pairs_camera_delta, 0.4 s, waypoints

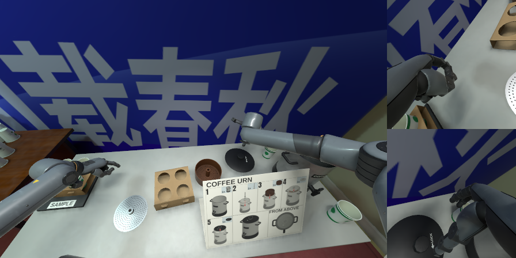R 324 61 749, 1 75 66, 75 -44 49, 93, tips 17 -8 123, 29 101 125, 6 101 125, -13 40 67. L -419 224 619, 0 76 65, -35 61 -71, 0, tips 35 -77 95, 30 -110 121, 6 -40 65, -13 -38 60. Base. Camera 708, 0 -75 -66

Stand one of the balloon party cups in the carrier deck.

R: position x=+153 y=+8 z=+20 rotation rx=+0.1 ry=+9.2 rz=+7.7 grip=+1 thumb thumb_x=+0 thumb_y=+0 thumb_z=+0 index index_x=+0 index_y=+0 index_z=+0 middle middle_x=+0 middle_y=+0 middle_z=+0 ring ring_x=+0 ring_y=+0 ring_z=+1 | L: position x=+0 y=+0 z=+0 thumb thumb_x=-1 thumb_y=+0 thumb_z=+0 index index_x=+0 index_y=+0 index_z=+0 middle middle_x=+0 middle_y=+0 middle_z=+0 ring ring_x=+0 ring_y=+0 ring_z=-1 | base forward=+0 left=+0 turn_left=+0.0
